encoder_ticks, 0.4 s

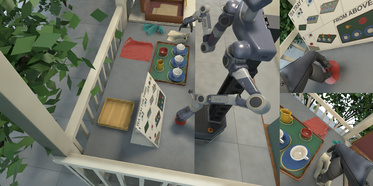R joints 27 14 31 123 26 -112 -44, 332 -393 173, 0 0 -100, 100 -1 0, 62, tips 15 -6 124, 15 99 125, 6 44 74, -10 40 66, -21 39 60. L joints 106 85 -135 115 12 -39 87, 313 433 57, 0 0 -100, -86 -51 0, 9, tips 15 -31 124, 24 -54 125, 7 -56 126, -10 -42 56, -22 -42 51. Torso joints 630. Base. Camera 486 1101 1270, 10 -56 -82, -99 -17 0
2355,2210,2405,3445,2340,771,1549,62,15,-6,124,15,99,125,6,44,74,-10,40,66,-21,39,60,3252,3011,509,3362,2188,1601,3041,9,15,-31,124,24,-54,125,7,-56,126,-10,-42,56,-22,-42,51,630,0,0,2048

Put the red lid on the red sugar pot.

2355,2210,2405,3445,2340,772,1549,62,15,-6,124,15,98,125,6,44,73,-10,40,65,-22,39,59,3252,3018,515,3375,2198,1590,3039,0,16,-45,121,22,-48,123,6,-48,122,-10,-43,56,-21,-41,51,630,0,0,2048
